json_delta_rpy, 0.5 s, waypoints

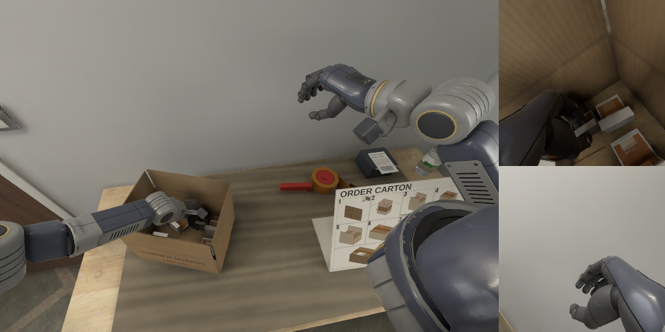R 443 -288 517, 55 15 -82, 79 21 57, 25, tips 15 26 124, 21 67 126, 4 66 125, -13 67 121, -27 69 109. L 496 25 60, -24 0 -97, -84 50 20, 9, tips 15 -33 124, 21 -57 125, 4 -57 125, -13 -54 121, -28 -54 109. Base. Head -20 50. Camera 106 -28 800, 60 -22 -77, -34 -94 0

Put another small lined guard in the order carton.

{"right": {"position": {"x": -0.1, "y": -0.2, "z": 0.0}, "thumb": {"thumb_x": 0.1, "thumb_y": -0.6, "thumb_z": 0.0}, "index": {"index_x": 0.0, "index_y": 0.1, "index_z": 0.0}, "middle": {"middle_x": 0.0, "middle_y": 0.1, "middle_z": 0.0}, "ring": {"ring_x": 0.0, "ring_y": 0.1, "ring_z": 0.0}, "little": {"little_x": 0.1, "little_y": -0.2, "little_z": 0.0}}, "left": {"position": {"x": -1.1, "y": -1.1, "z": -0.6}, "rotation": {"roll": 0.0, "pitch": 0.0, "yaw": 0.1}, "grip": 0.00, "thumb": {"thumb_x": -0.5, "thumb_y": -9.3, "thumb_z": -3.1}, "index": {"index_x": -0.5, "index_y": 5.5, "index_z": -1.8}, "middle": {"middle_x": 0.2, "middle_y": 1.9, "middle_z": -0.9}, "ring": {"ring_x": 0.4, "ring_y": -1.0, "ring_z": 1.0}, "little": {"little_x": 0.1, "little_y": 0.0, "little_z": 0.0}}, "base": {"forward": 0.1, "left": 0.1, "turn_left": 0.0}, "head": {"pan": -0.1, "tilt": 0.0}}
